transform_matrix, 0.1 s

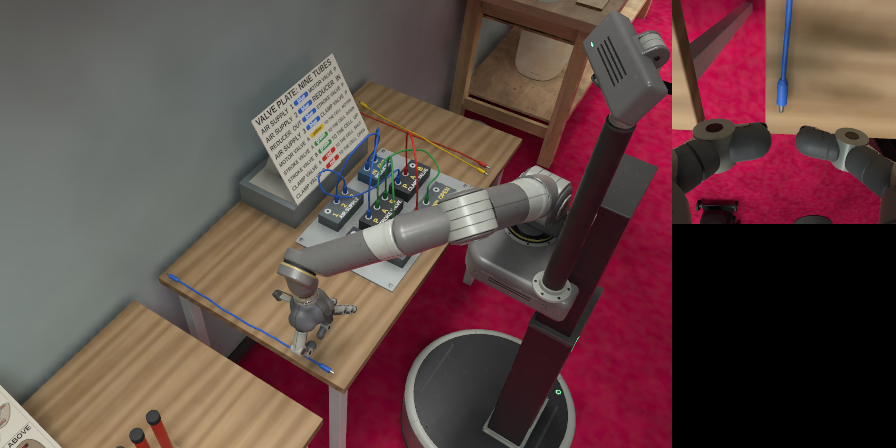R 371 506 954, -14 -1 -99, 4 -100 0, 16, tips 0 -21 158, 30 122 159, 0 18 160, -30 125 157. Base. Camera -166 1181 2344, 39 -55 -74, -81 -58 0
matrix: 0.989 0.041 -0.139 0.371 0.040 -0.999 -0.009 0.506 -0.139 0.004 -0.990 0.954; gripper: 0.016; thumb: 0.000 -0.021 0.158; index: 0.030 0.122 0.159; middle: 0.000 0.018 0.160; ring: -0.030 0.125 0.157
base: 0.000 0.000 0.000

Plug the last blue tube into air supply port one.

matrix: 0.984 0.015 -0.177 0.370 0.013 -1.000 -0.011 0.506 -0.178 0.009 -0.984 0.941; index: 0.030 0.125 0.156; middle: 0.000 0.018 0.161
